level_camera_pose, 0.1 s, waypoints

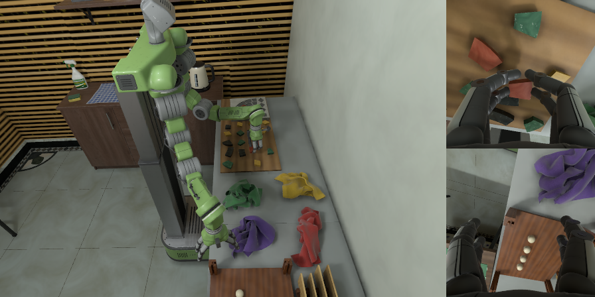R -81 950 477, 0 100 0, 96 0 28, 126, tips 18 -74 147, 18 74 147, -18 74 147, -18 -74 147. L 124 1061 1151, 0 100 0, 23 0 -97, 5, tips 18 14 143, 18 -7 142, -18 -26 147, -18 26 147. Base. Camera 1129, -4 68 74, 100 6 0
R480738369500600500596500528126t500500500i500500500m500500500r500500500 L531765538500600500523500403005t500500500i500500500m500500500r500500500 B500500500

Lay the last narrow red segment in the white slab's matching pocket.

R480738369500600500595500530126 L534763569500600500582500442005m500515495r500486496
